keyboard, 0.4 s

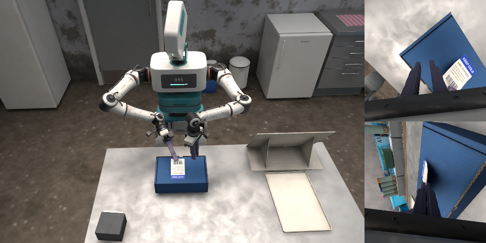R -60 1202 1046, 41 48 -77, 0 85 53, 0. L 47 1181 1054, 5 100 -2, -48 1 -88, 22. Base. Camera 1333, -1 66 75, 100 2 0

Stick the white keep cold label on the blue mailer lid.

R> f21 w12 x1 L> a72 f5 s62 i1 q21 j2
